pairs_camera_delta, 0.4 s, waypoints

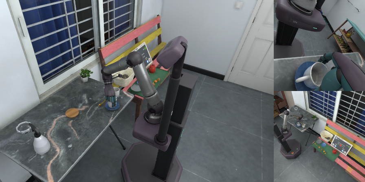R -191 79 1458, -7 78 62, 33 60 -73, 84, tips 15 -3 125, 24 95 126, 6 96 126, -10 40 62, -22 40 57. Base. Camera 1771, 7 -78 -62

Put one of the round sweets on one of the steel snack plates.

position x=+5 y=-60 z=-48 grip=+1 thumb thumb_x=+0 thumb_y=-1 thumb_z=+0 index index_x=+0 index_y=+0 index_z=+0 middle middle_x=+0 middle_y=+1 middle_z=+0 ring ring_x=+0 ring_y=+0 ring_z=+3 little little_x=+0 little_y=+0 little_z=+2
